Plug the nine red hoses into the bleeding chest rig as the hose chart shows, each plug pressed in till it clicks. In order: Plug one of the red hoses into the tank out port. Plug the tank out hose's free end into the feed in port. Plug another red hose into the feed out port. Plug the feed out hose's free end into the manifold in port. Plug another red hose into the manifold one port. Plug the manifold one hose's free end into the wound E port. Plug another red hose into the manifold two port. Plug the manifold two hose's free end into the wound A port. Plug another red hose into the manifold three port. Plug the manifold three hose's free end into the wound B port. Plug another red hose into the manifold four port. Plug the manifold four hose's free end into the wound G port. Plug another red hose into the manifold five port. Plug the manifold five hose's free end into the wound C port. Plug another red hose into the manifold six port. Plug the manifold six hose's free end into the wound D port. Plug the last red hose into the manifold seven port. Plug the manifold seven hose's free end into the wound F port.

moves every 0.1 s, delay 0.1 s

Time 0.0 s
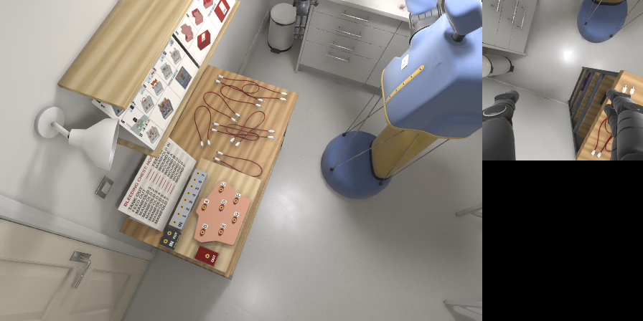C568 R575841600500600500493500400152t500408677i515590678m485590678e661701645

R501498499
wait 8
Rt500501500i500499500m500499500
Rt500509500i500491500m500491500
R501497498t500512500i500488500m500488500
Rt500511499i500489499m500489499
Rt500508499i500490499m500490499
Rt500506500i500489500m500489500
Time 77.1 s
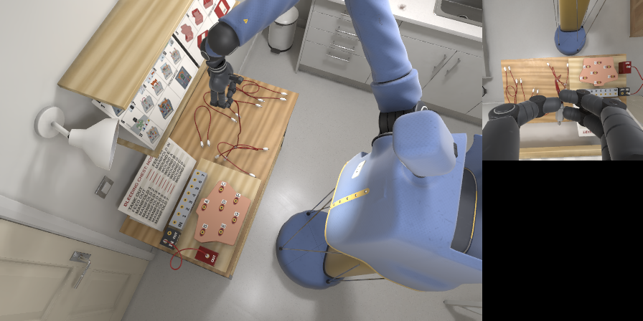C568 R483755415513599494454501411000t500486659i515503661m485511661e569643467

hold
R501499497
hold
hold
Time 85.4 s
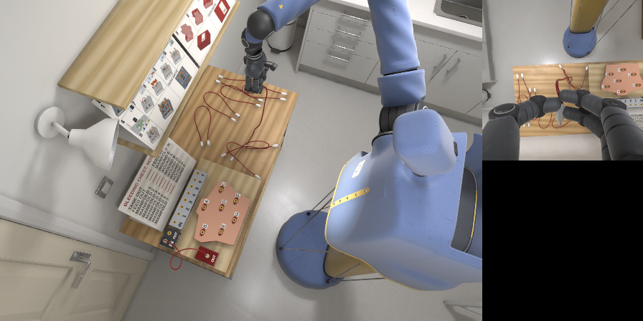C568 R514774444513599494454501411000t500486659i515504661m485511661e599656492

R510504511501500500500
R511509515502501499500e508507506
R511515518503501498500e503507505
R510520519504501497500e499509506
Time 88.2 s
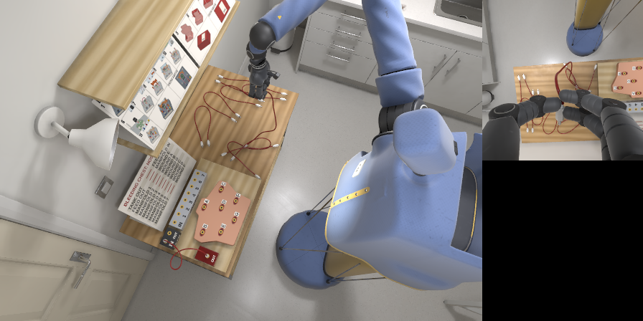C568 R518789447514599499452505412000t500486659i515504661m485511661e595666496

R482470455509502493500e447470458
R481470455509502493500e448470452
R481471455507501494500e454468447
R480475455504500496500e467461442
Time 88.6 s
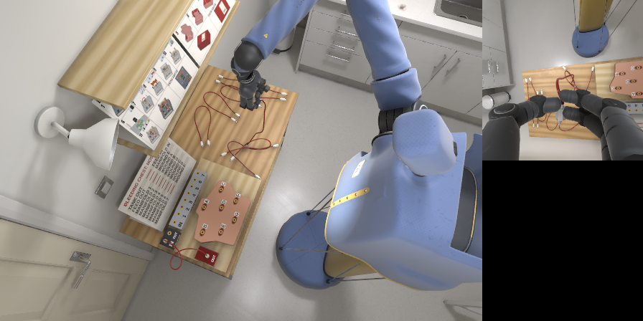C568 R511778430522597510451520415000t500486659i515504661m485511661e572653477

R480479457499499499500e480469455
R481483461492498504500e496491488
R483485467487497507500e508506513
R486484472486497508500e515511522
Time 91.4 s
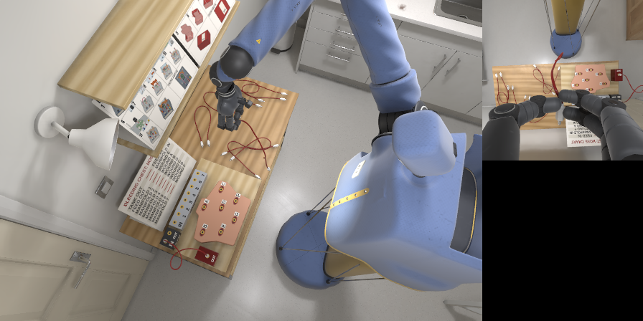C568 R490757393513599494454501411000t500487659i515503661m485511661e566642463

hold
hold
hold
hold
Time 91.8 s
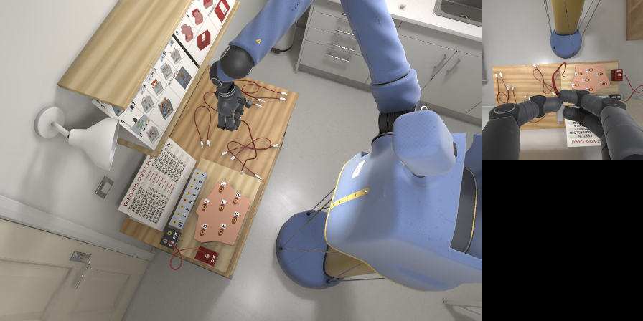C568 R490757393513599494454501411000t500487659i515503661m485511661e566642463

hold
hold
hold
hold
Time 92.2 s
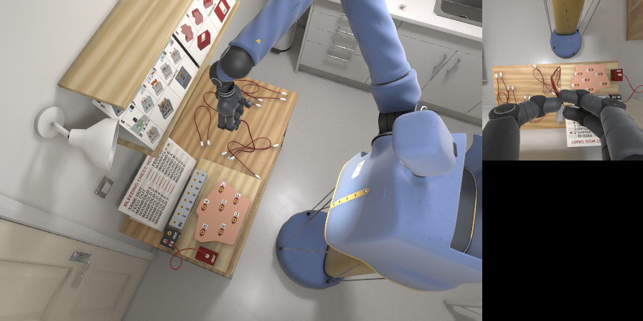C568 R490757393513599494454501411000t500487659i515503661m485511661e566642463

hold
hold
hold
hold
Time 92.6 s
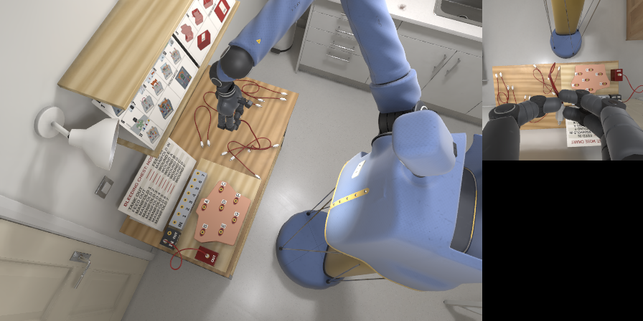C568 R490757393513599494454501411000t500487659i515503661m485511661e566642463

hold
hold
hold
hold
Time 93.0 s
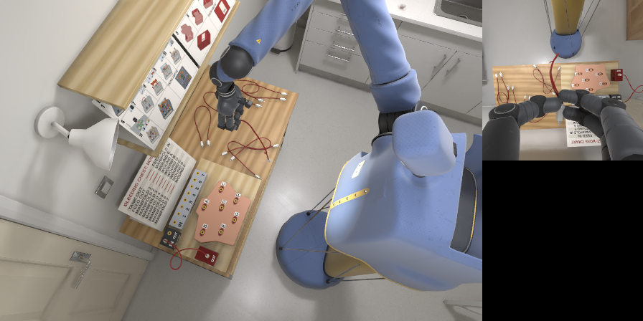C568 R490757393513599494454501411000t500487659i515503661m485511661e566642463

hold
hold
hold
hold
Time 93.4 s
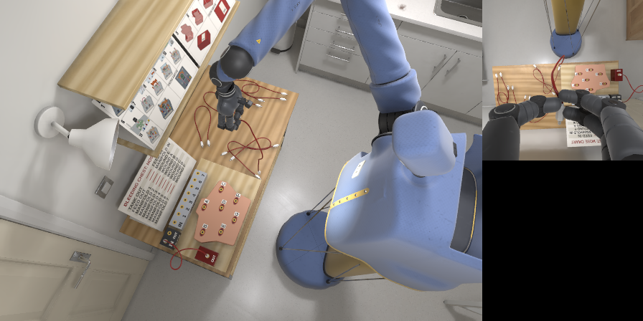C568 R490757393513599494454501411000t500487659i515503661m485511661e566642463

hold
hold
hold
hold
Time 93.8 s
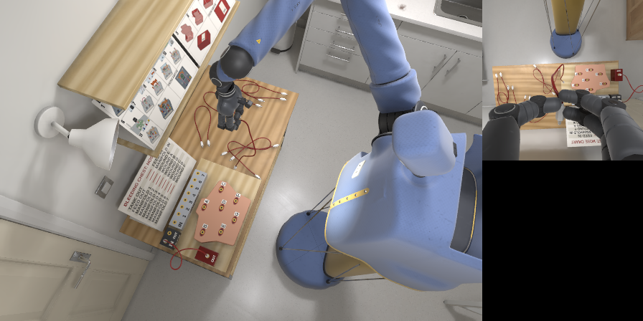C568 R490757393513599494454501411000t500487659i515503661m485511661e566642463

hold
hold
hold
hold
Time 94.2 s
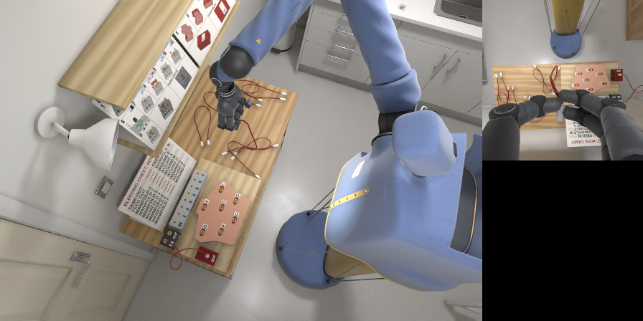C568 R490757393513599494454501411000t500487659i515503661m485511661e566642463

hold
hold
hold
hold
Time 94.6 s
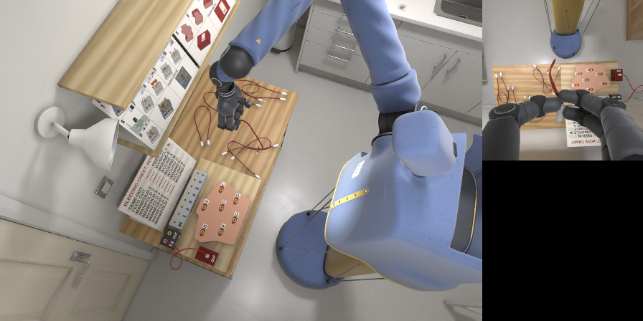C568 R490757393513599494454501411000t500487659i515503661m485511661e566642463

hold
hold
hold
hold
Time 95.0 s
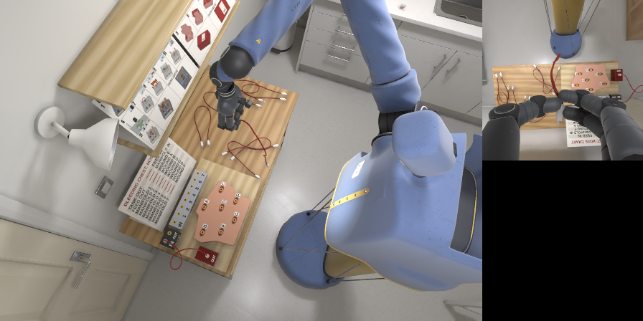C568 R490757393513599494454501411000t500487659i515503660m485511661e566642463

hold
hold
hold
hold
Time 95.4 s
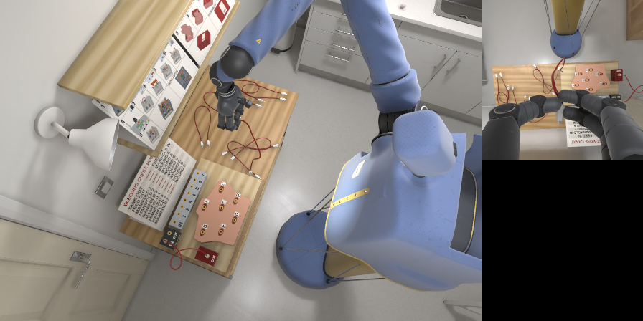C568 R490757393513599494454501411000t500487659i515503660m485511661e566642463

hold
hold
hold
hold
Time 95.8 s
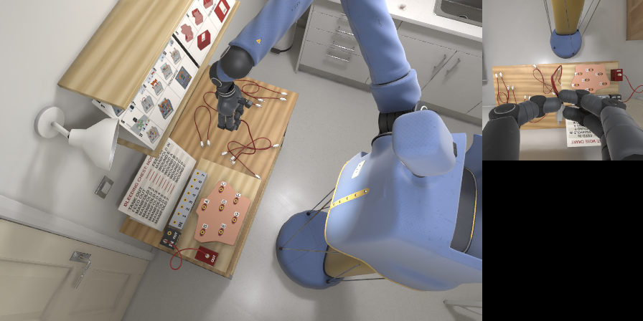C568 R490757393513599494454501411000t500487659i515503660m485511661e566642463

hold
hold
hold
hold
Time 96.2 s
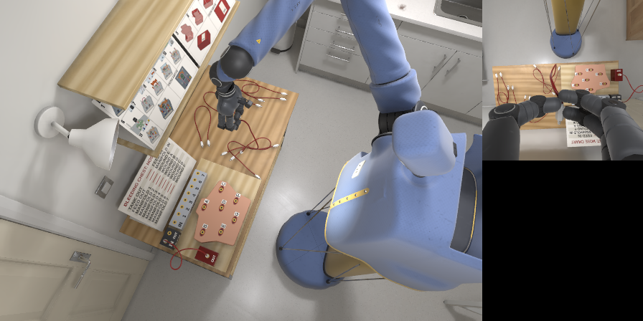C568 R490757393513599494454501411000t500486659i515503660m485511661e566642463

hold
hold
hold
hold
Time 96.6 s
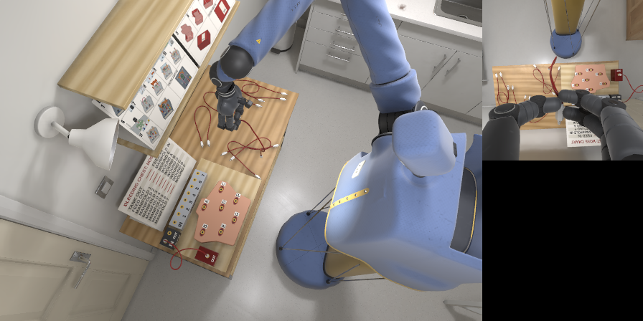C568 R490757393513599494454501411000t500486659i515503660m485511661e566642463

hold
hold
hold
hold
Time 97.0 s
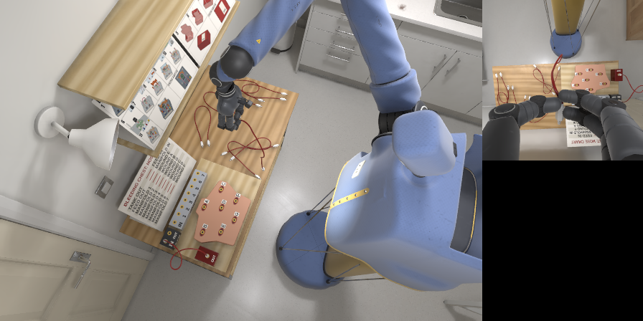C568 R490757393513599494454501411000t500486659i515503660m485511661e566642463

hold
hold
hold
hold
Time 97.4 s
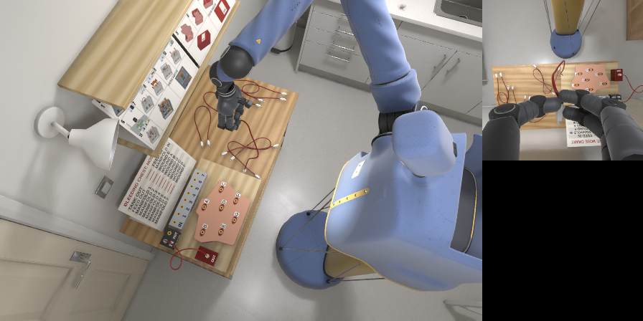C568 R490757393513599494454501411000t500486659i515503660m485511661e566642463

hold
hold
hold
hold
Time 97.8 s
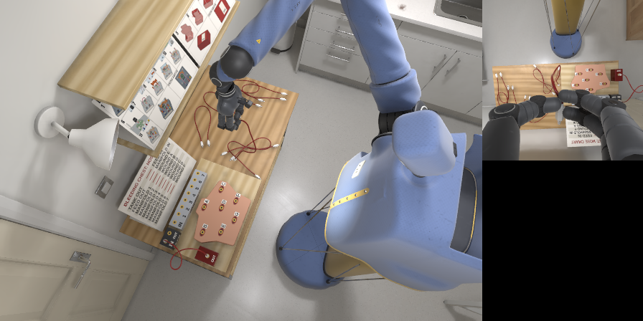C568 R490757393513599494454501411000t500486659i515503660m485511661e566642463

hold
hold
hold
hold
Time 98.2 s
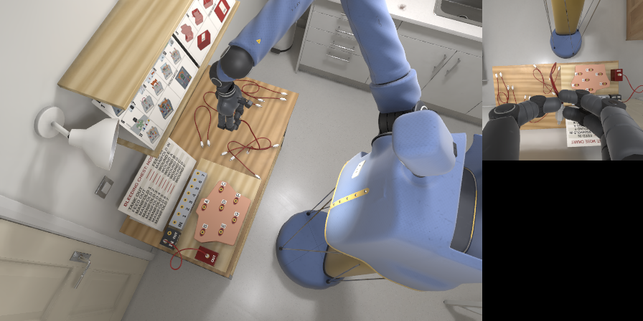C568 R490757393513599494454501411000t500486659i515503660m485511661e566642463

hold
R500499497
R498500494
R496501491
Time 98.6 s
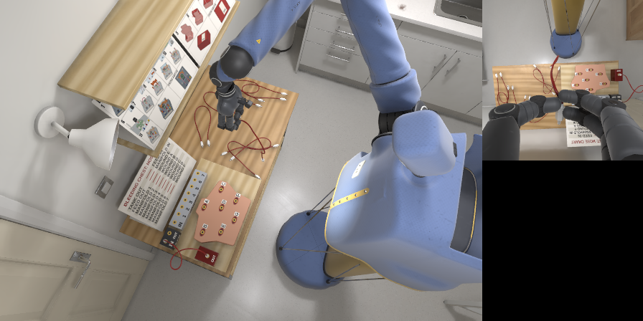C568 R490757393513599494454501411000t500486659i515503660m485511661e565642463

R491504486500501500500
R486508481
R482511479500503500500e476507486
R480512478501505500500
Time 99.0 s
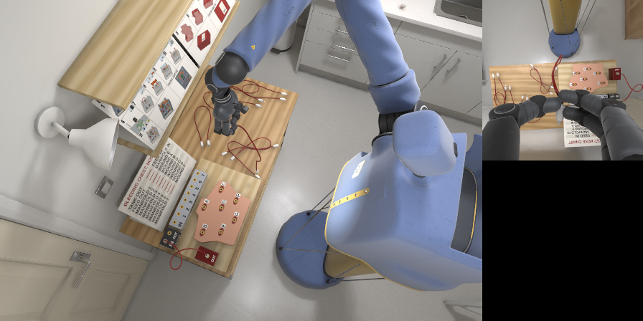C568 R486759388513599494454501411000t500486659i515503660m485511661e559643459

R479513478501509499500
R479515478501514499500
R477519476502518498500
R473522472503520498500e463521476
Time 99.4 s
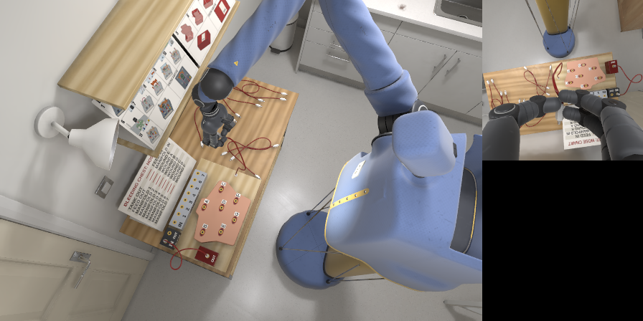C568 R477766379514599493442503419000t500486659i515502660m485511661e547648452

R470525468504521498500e461522472
R469526466503522499500e463526475
R470527467501522500500
R472527469498522501500
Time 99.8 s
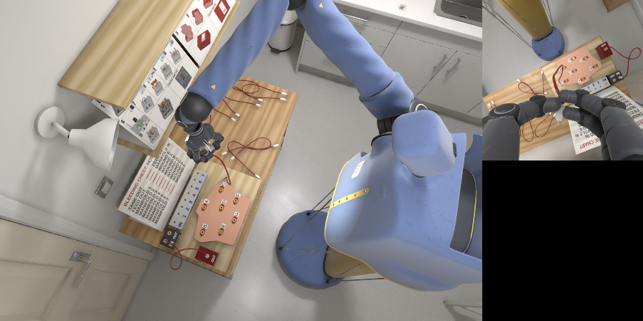C568 R465775368516598494422509438000t500486659i515502660m485511661e531657440

R475527471495522502500
R476529472492523504500e484545515
R477529471488522504500e489549523
R477529469486521504500
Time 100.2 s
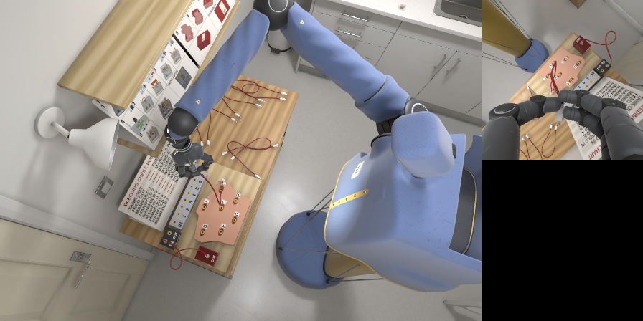C568 R451790353511598483404506471000t500486659i515502660m485511661e521674440

R477531470484519504500
R477534471482517505500
R476536473480514506500e502569531
R475537474479512507500e504571527
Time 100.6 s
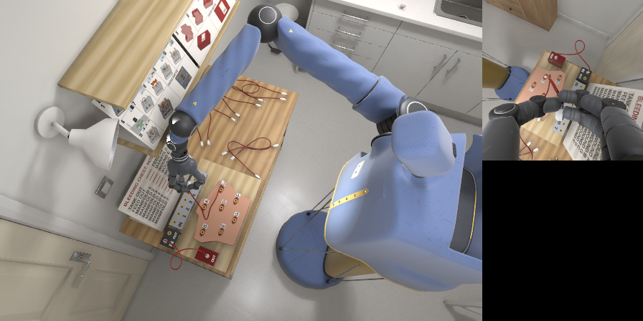C568 R441804340499592460400499499000t500486659i515502660m485511661e517699450

R475538475478510507500e507579526
R476539476477509507500e508582522
R478540480477508507500e512576517
R479538483477508506500e514574512
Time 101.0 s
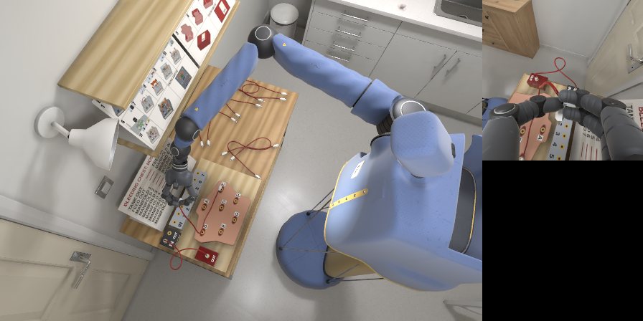C568 R430819329487578439401494514000t500486659i515502660m485511661e518729459

R481537486478507505500e515577506
R482537488478507505500e517579501
R481538489477507504500e517580493
R481540489478507503500
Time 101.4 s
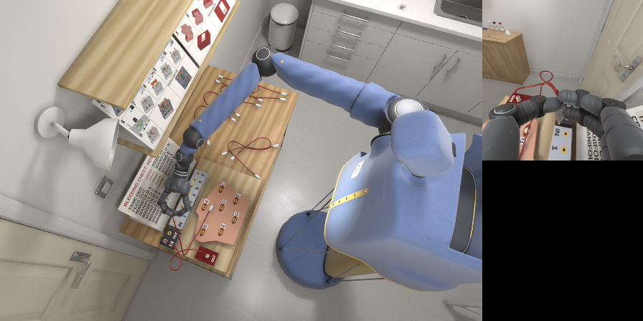C568 R420837321474550418404495527000t500486659i515503660m485511661e523759460

R481543487480506503500
R481549484482505503500e510572462
R483551482486504503500e505561455
R486547484492503502500e502547457
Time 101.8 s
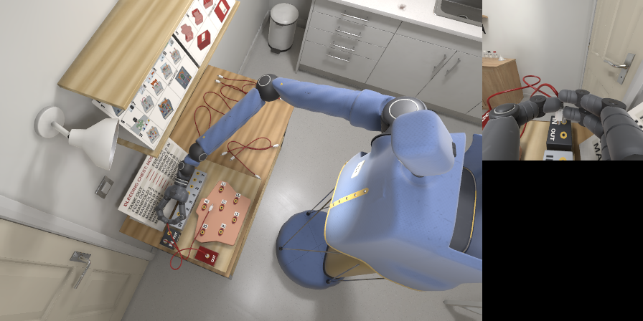C568 R410856315467524409406503534000t500486659i515503660m485511661e528790449

R491540487496502502500e500534462
R496531491e500523472
R499521495e500514482
R500511498e499508489
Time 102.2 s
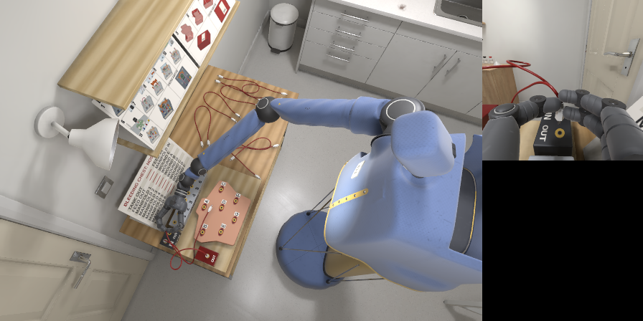C568 R406874310465516408407504536000t500486659i515503660m485511661e528805433

R500504499500501500500e499503493
R500500498e499502495
hold
hold
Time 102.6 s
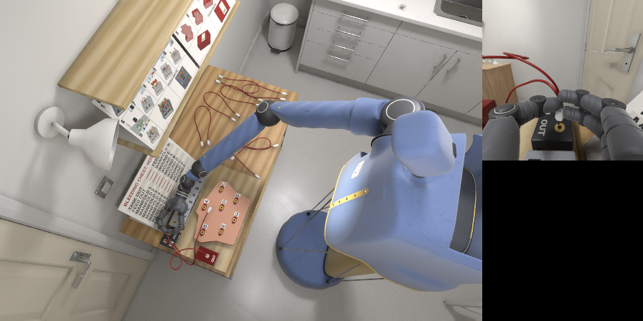C568 R405877309465515408407504536000t500486659i515503660m485511661e528807431

hold
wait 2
R501499500
R501499501
hold
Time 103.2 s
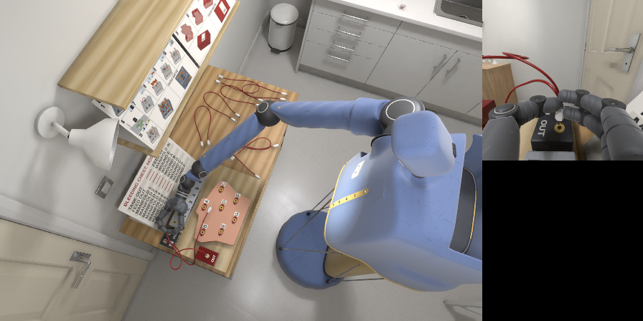C568 R405877309464516408407504537000t500486659i515503660m485511661e528807431

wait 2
R501499499
R501499501
R501500502
R501500502
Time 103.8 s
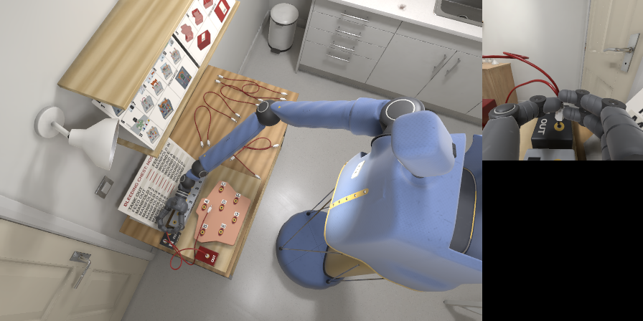C568 R406877310464516408407504537000t500487659i515503660m485511661e528807432

R501500500
R500501498
R500503496
R500503495
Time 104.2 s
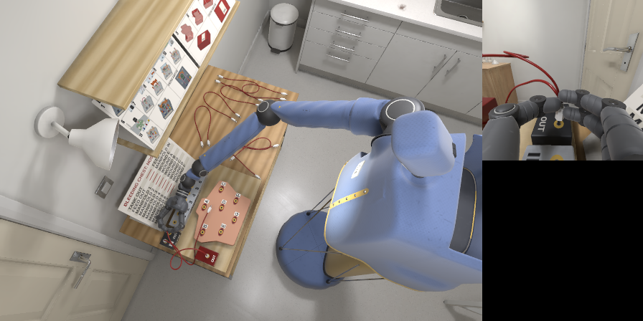C568 R406878311464516408407504537000t500487659i515503660m485511661e528807431

R500502496
R499502496
R500502496
R500502496
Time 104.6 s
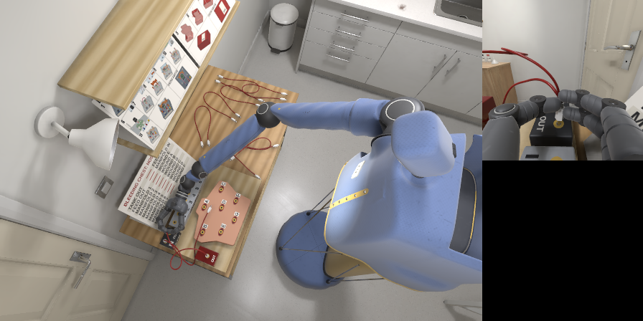C568 R405880310464515408407504537000t500487659i515503660m485511661e528808429

R500503497
R500504496
R501498499
hold
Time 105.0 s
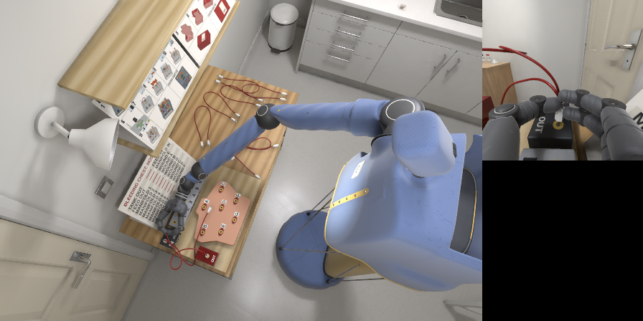C568 R405880309464515408407504537000t500487659i515503660m485511661e528809428

hold
hold
hold
hold
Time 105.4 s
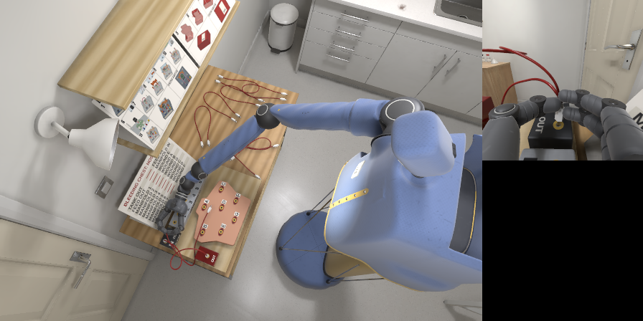C568 R405880309464516408407504537000t500487659i515503660m485511661e528809428

R502500498
R503503499
R505506501
R506507502
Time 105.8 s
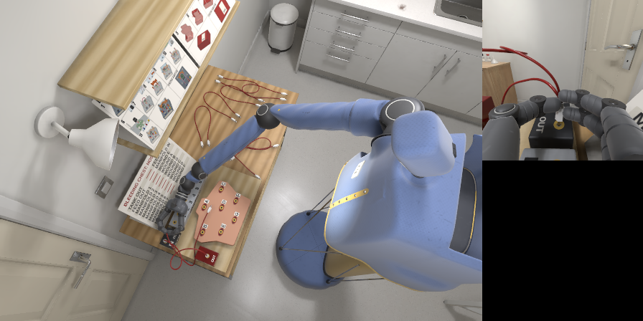C568 R405880309464516408407504537000t500487659i515503660m485511661e528809428

R506508503
R505509502
R504509501
R504510501
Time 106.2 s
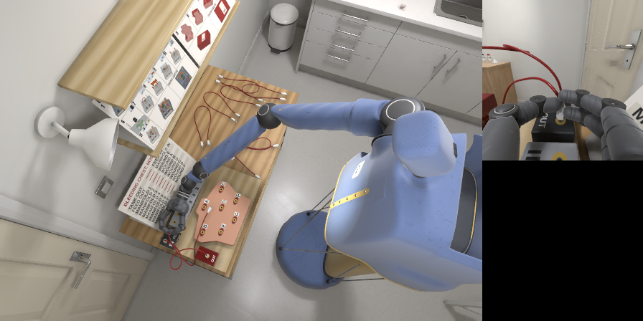C568 R406881310464515408407503537000t500487659i515503660m485512662e529810429

hold
R503510501
R503510502
R504510502
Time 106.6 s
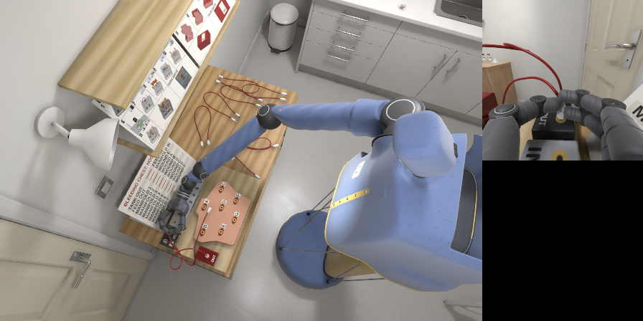C568 R406882310464515408407503536000t500487659i515503660m485512662e529810428

R504511502
hold
hold
R501499499500500500500t500512493i500492495m500488493
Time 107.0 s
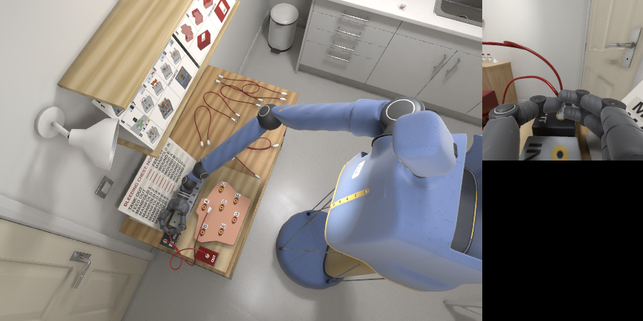C568 R407883311464515408407503536000t500487659i515503660m485512662e529811428

R502499499501500500500t500502496i500504498m500498495
Rt500488500i500519500m500512497
Rt500481500i500526500m500517498
Rt500481502i500525501m500518500
